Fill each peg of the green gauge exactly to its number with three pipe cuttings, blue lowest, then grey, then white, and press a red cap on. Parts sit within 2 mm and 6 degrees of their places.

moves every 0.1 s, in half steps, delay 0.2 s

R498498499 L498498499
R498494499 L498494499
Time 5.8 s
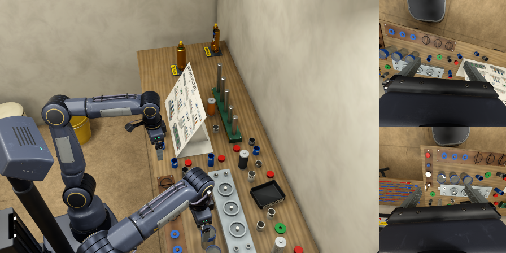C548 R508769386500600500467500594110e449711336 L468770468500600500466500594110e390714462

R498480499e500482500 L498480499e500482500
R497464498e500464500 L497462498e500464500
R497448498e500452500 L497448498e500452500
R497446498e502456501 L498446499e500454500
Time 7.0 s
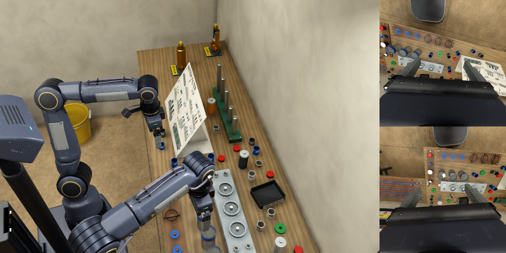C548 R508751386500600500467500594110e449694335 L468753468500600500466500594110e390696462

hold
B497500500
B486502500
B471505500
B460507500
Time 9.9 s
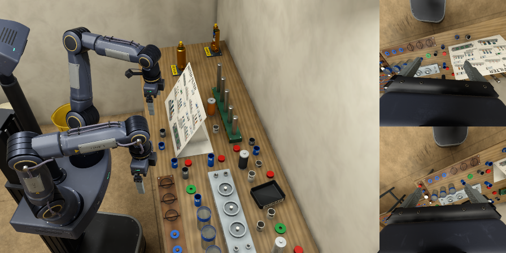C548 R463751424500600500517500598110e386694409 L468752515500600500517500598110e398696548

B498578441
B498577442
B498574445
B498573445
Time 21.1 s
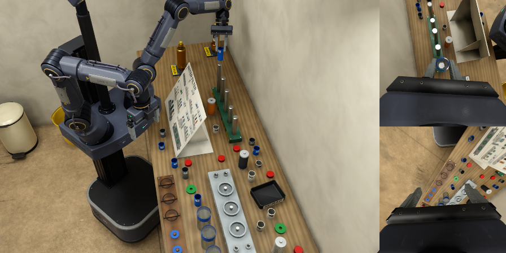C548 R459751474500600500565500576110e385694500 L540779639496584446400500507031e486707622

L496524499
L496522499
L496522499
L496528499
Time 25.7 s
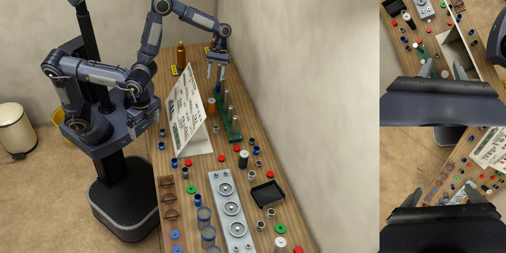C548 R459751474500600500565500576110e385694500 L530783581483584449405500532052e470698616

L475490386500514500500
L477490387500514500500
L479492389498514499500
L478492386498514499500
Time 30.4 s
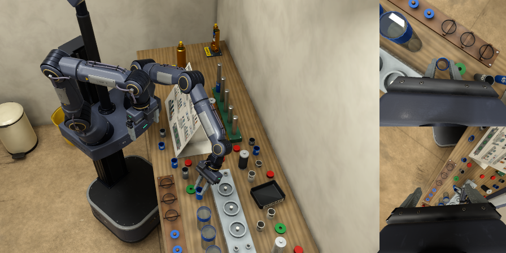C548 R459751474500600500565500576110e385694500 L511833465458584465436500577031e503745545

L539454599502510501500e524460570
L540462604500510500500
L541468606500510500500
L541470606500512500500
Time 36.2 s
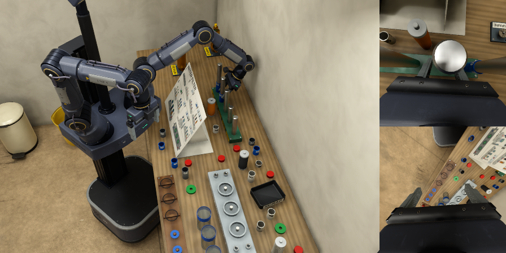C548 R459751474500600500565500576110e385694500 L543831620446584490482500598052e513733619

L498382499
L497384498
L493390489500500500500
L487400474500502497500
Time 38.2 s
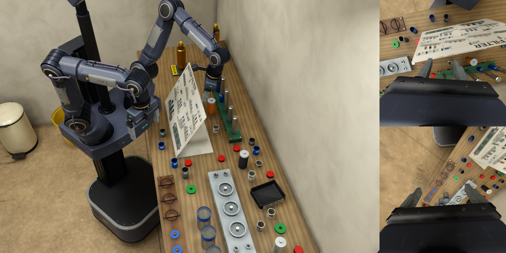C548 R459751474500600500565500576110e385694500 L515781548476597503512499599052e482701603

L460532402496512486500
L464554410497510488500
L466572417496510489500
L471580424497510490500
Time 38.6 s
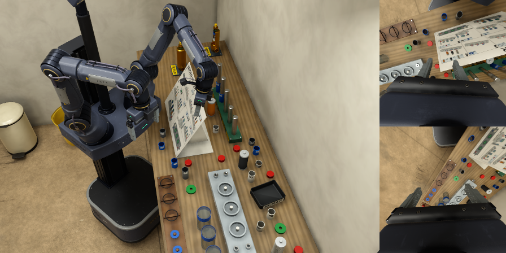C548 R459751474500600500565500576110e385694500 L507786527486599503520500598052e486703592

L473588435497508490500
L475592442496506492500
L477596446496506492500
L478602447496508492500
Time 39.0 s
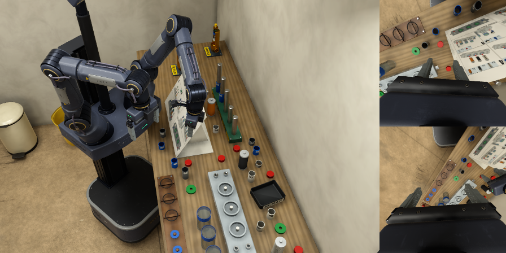C548 R459751474500600500565500576110e385694500 L501803512492600503526499597052e491709576

L480600448496506492500e517550424
L480596448497506495500
L482586455497506495500
L486568463497504495500
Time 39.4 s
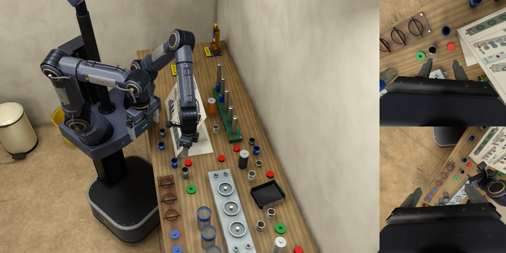C548 R459751474500600500565500576110e385694500 L497824501498600501530499595052e494719560

L489540478498502496500
L496514492
hold
hold
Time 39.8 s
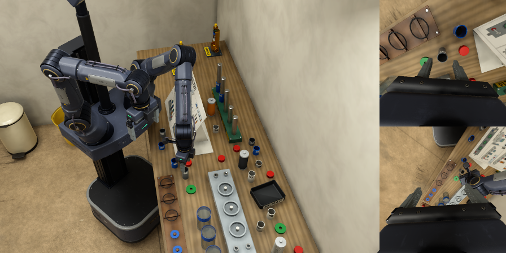C548 R459751474500600500565500576110e385694500 L494836494500600500533499595052e493724552

hold
hold
L500498503
hold
L500498503
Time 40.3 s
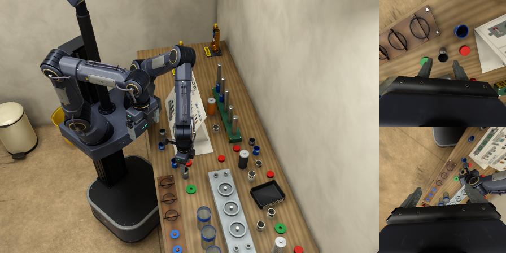C548 R459751474500600500565500576110e385694500 L494836494500600500533500595052e493724552

hold
hold
L498520503
L495542503500502500500
L495548503
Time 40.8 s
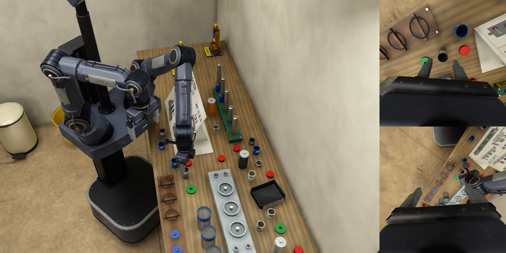C548 R459751474500600500565500576110e385694500 L494838494500600500533500595052e493725552

L499538502
L500520500
L499506502
hold
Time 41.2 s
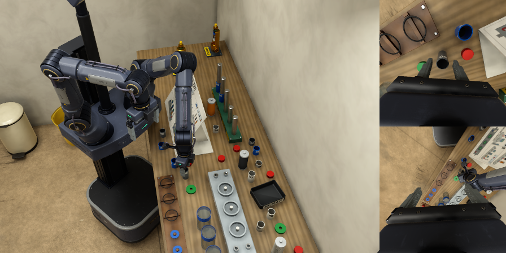C548 R459751474500600500565500576110e385694500 L494845494500600500533500594052e494729548

L499498502500500500460
L499498502500500500460
L499500502500500500460
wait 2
L499498502500500500462
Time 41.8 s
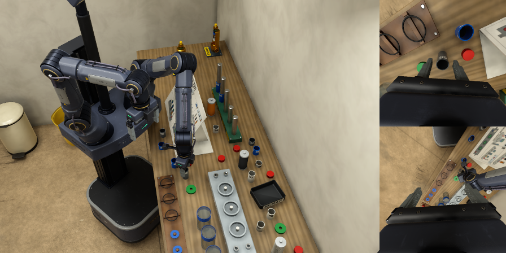C548 R459751474500600500565500576110e385694500 L494845494500600500533500594045e494729548

hold
hold
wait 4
L501464506497500500500
L504428514
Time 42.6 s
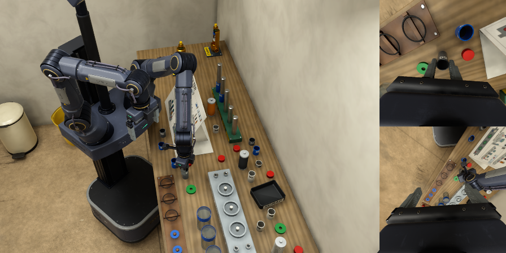C548 R459751474500600500565500576110e385694500 L494845494500600500533500594031e494729548

L509400530
L512398546
L516398551e497446582
L518400555
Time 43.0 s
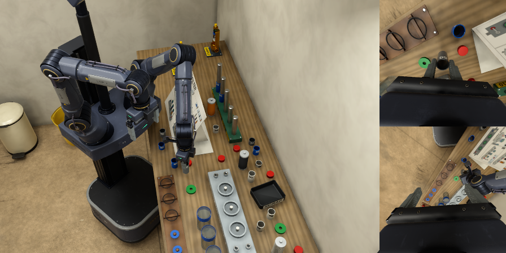C548 R459751474500600500565500576110e385694500 L495830498500600499533501594031e493718560

L518398558
L516400556
L518398555
L519402556
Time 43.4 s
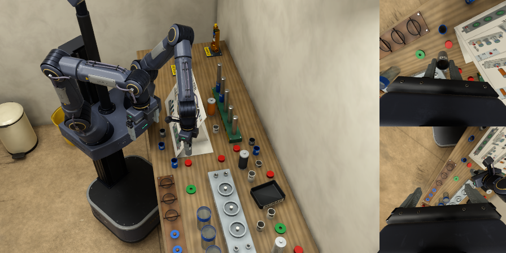C548 R459751474500600500565500576110e385694500 L499810509500600499533501594031e489707578

L518404558
L520404565
L523410574
L526422580
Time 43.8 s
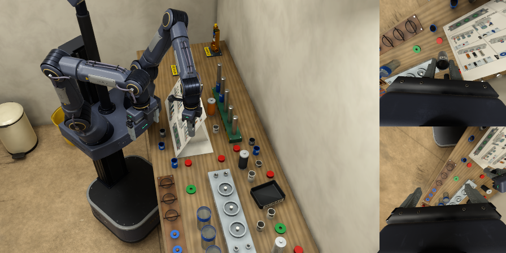C548 R459751474500600500565500576110e385694500 L503790521500600499533501594031e482701594

L529438589
L531454596
L534474606
L535490607
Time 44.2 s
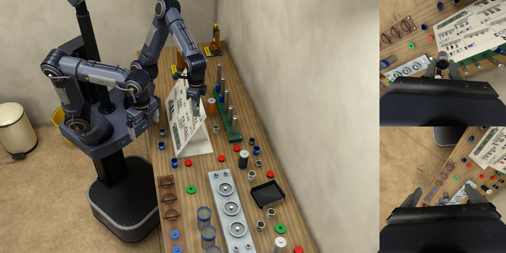C548 R459751474500600500565500576110e385694500 L509775538500600499533501594031e473697608

L535502610
L537504611
L536506613
L535506610
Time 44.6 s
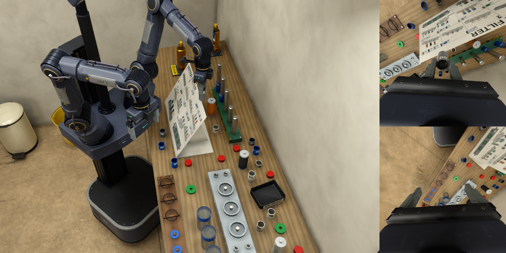C548 R459751474500600500565500576110e385694500 L517773560500600499533501594031e464696617

L534508609
L535510610
L537510608
L535512607
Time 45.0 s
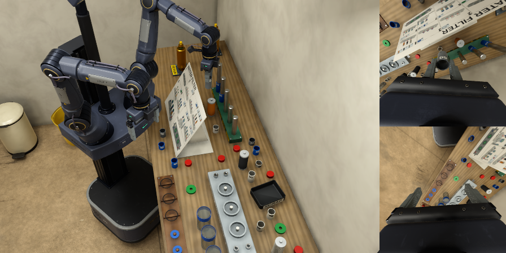C548 R459751474500600500565500576110e385694500 L524775582499600499533501594031e459696621

L535512610
L534512611
L535512610
L535512607
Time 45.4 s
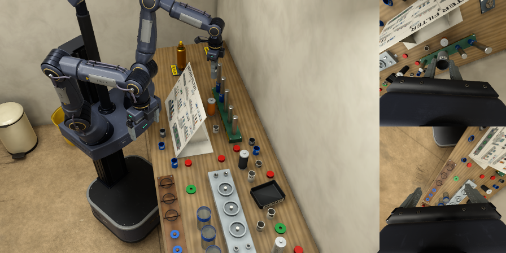C548 R459751474500600500565500576110e385694500 L532778604499600499533501594031e460696620

L537512611
L534510609
L528508596
L523506577
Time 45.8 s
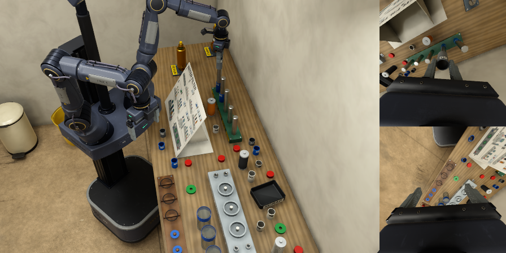C548 R459751474500600500565500576110e385694500 L541781629499600499533501594031e468698618

L512504546
hold
hold
hold
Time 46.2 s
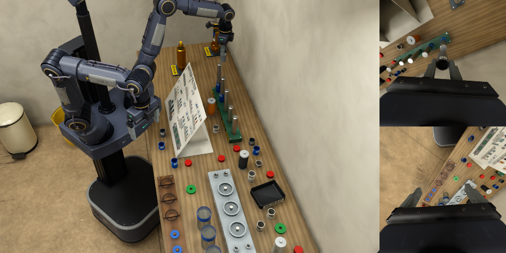C548 R459751474500600500565500576110e385694500 L545782640500600499533501594031e474700618

hold
hold
L495498496
hold
hold
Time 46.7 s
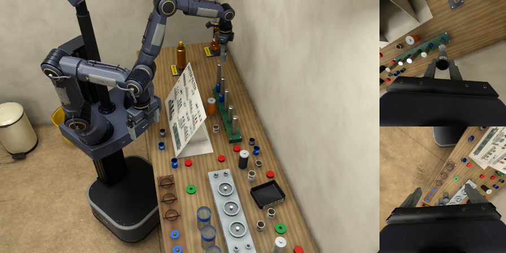C548 R459751474500600500565500576110e385694500 L545782640500600499533501594031e473699618

hold
L486504502500498500500
L475512506501498498500
L475518506
L483520505
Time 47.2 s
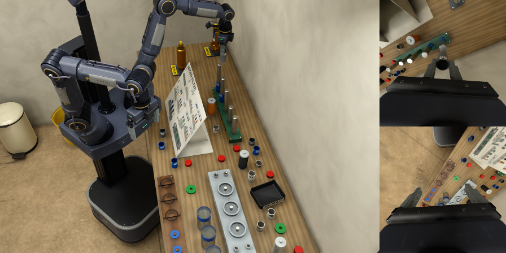C548 R459751474500600500565500576110e385694500 L543783640500600499533501594031e472699618

L492524501
L496528502
L497544500
L497558500
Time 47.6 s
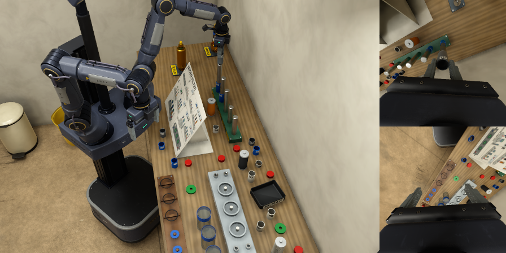C548 R459751474500600500565500576110e385694500 L541788640500600500533500595031e472699618

L497568500
L497570500
L497568500
L498568499
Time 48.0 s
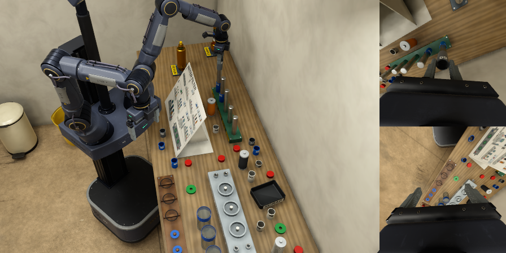C548 R459751474500600500565500576110e385694500 L541800641500600500533500595032e478702618

L498570499
L497566500
L497546500
L496526499500500500521
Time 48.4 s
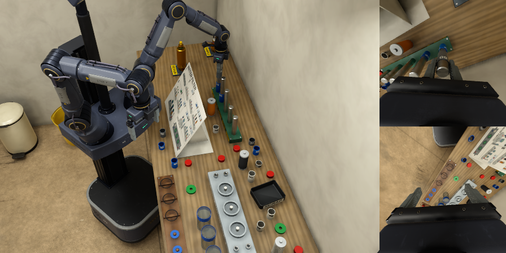C548 R459751474500600500565500576110e385694500 L541815640500600500533500595032e486706618

L496508499
hold
hold
hold
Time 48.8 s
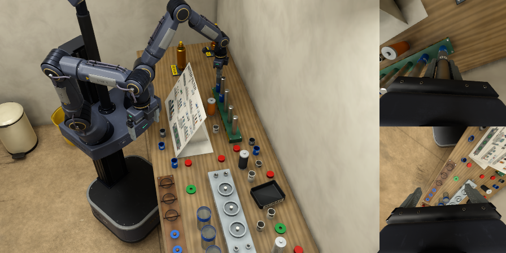C548 R459751474500600500565500576110e385694500 L540820640500600500533500595041e488707618

hold
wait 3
L497468500
L497436500
L498406499
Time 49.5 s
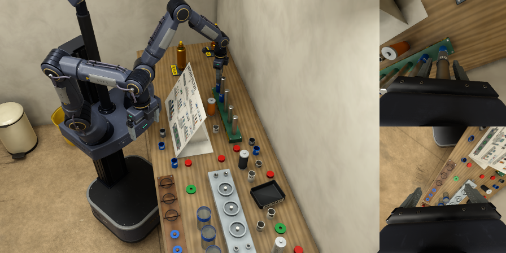C548 R459751474500600500565500576110e385694500 L540820640500600500533500595052e487707618

L498392499
L497384498502500501500
L492388491502502501500
L475412470502506504500
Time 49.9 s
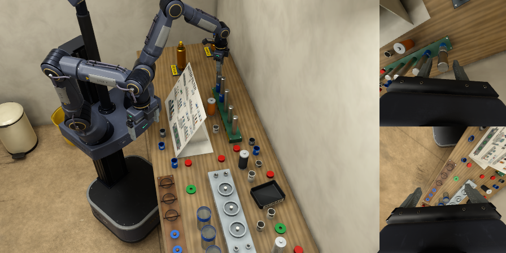C548 R459751474500600500565500576110e385694500 L541801640500600500533500595052e476700618

L457436448502512507500
L440462427503516512500
L430474414506518515500
L426478410506520515500
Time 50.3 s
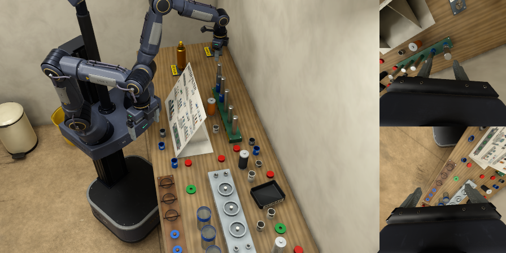C548 R459751474500600500565500576110e385694500 L535784633497600502538499593052e464697619

L426480410507520513500
L424482409507520513500
L425484408507522513500
L428486410507522513500
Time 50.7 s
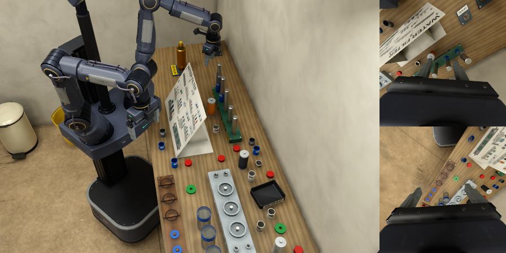C548 R459751474500600500565500576110e385694500 L521780615488599508550499586052e454696622

L427488409507520513500
L427492409507520513500
L427500409507520513500
L432516415508518512500
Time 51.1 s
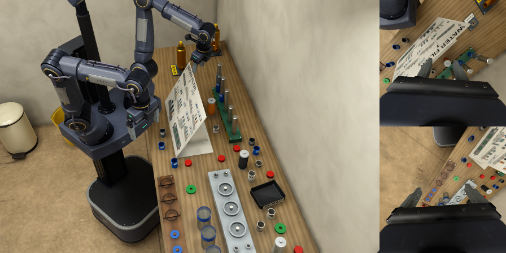C548 R459751474500600500565500576110e385694500 L506778597481597516563499578052e453696624

L437534422508516512500
L445558434507516511500
L450578437505514509500
L452586441505512507500
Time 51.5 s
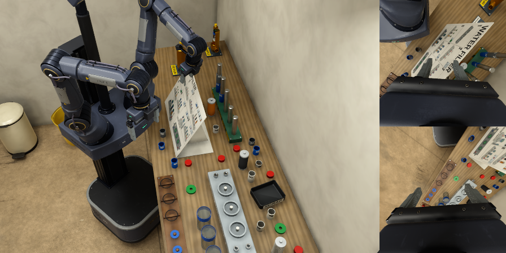C548 R459751474500600500565500576110e385694500 L493782580477594526572499569052e462696619

L454588443505512507500
L455586444505514507500e588526422
L454588443506514505500
L454586443506512505500
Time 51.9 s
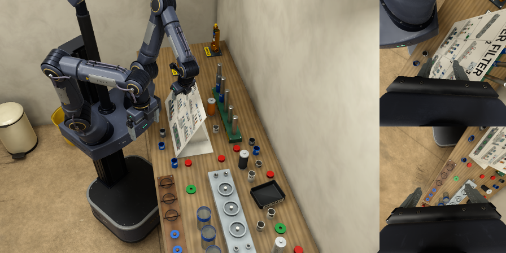C548 R459751474500600500565500576110e385694500 L483802567475591534579500561052e479699605

L454586443506512505500
L455586444506512505500
L455588444506512505500
L455586444506512505500
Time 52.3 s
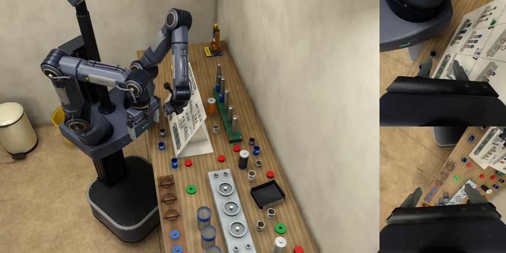C548 R459751474500600500565500576110e385694500 L473820555475588541585499553052e494710581

L455584444506514505500
L462574452505512504500
L469558462503508502500
L481534479502504501500
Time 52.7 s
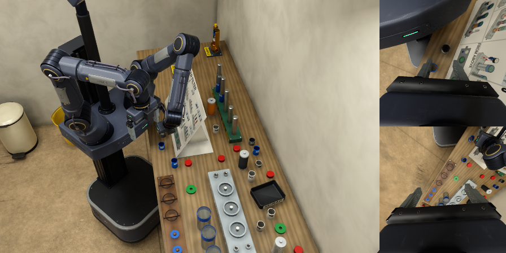C548 R459751474500600500565500576110e385694500 L466836545476585547589500546052e498724558

hold
L500500500
L499498502500500500500
hold
